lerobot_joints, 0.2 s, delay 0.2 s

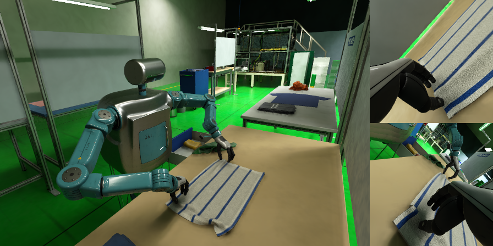R joints 63 53 -69 106 106 -57 -59, 427 -139 836, -1 17 -99, -9 98 17, 39, tips 15 20 125, 21 74 125, 4 72 125. L joints 64 74 -83 134 22 -58 73, 443 271 830, 10 -1 -99, -99 10 -10, 38, tips 15 -20 124, 21 -74 126, 4 -72 125. Torso joints 251. Base. Camera 886 -685 1435, -57 75 -34, 80 60 -3
{"right_j1.pos": 63.4, "right_j2.pos": 53.1, "right_j3.pos": -68.8, "right_j4.pos": 105.6, "right_j5.pos": 105.8, "right_j6.pos": -57.0, "right_j7.pos": -58.8, "right_grip.pos": 40, "right_thumb_x.pos": 15.1, "right_thumb_y.pos": 19.7, "right_thumb_z.pos": 124.5, "right_index_x.pos": 21.1, "right_index_y.pos": 74.2, "right_index_z.pos": 125.4, "right_middle_x.pos": 4.1, "right_middle_y.pos": 72.5, "right_middle_z.pos": 125.2, "left_j1.pos": 64.1, "left_j2.pos": 74.4, "left_j3.pos": -82.9, "left_j4.pos": 134.1, "left_j5.pos": 21.6, "left_j6.pos": -58.1, "left_j7.pos": 72.9, "left_grip.pos": 40, "left_thumb_x.pos": 15.2, "left_thumb_y.pos": -19.7, "left_thumb_z.pos": 124.3, "left_index_x.pos": 21.1, "left_index_y.pos": -74.3, "left_index_z.pos": 125.5, "left_middle_x.pos": 4.1, "left_middle_y.pos": -71.7, "left_middle_z.pos": 124.8, "t1.pos": 250.9, "forward.pos": 0.0, "left.pos": 0.0, "turn_left.pos": 0.0}

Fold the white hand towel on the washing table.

{"right_j1.pos": 63.4, "right_j2.pos": 53.0, "right_j3.pos": -68.8, "right_j4.pos": 105.5, "right_j5.pos": 105.9, "right_j6.pos": -57.0, "right_j7.pos": -58.8, "right_grip.pos": 42, "right_thumb_x.pos": 15.3, "right_thumb_y.pos": 19.1, "right_thumb_z.pos": 124.5, "right_index_x.pos": 20.9, "right_index_y.pos": 73.7, "right_index_z.pos": 125.9, "right_middle_x.pos": 4.6, "right_middle_y.pos": 74.6, "right_middle_z.pos": 125.2, "left_j1.pos": 64.1, "left_j2.pos": 74.3, "left_j3.pos": -82.9, "left_j4.pos": 134.1, "left_j5.pos": 21.6, "left_j6.pos": -58.2, "left_j7.pos": 72.9, "left_grip.pos": 42, "left_thumb_x.pos": 15.4, "left_thumb_y.pos": -19.1, "left_thumb_z.pos": 124.5, "left_index_x.pos": 21.0, "left_index_y.pos": -74.1, "left_index_z.pos": 125.3, "left_middle_x.pos": 4.0, "left_middle_y.pos": -75.2, "left_middle_z.pos": 124.9, "t1.pos": 250.9, "forward.pos": -0.1, "left.pos": 0.0, "turn_left.pos": 0.0}
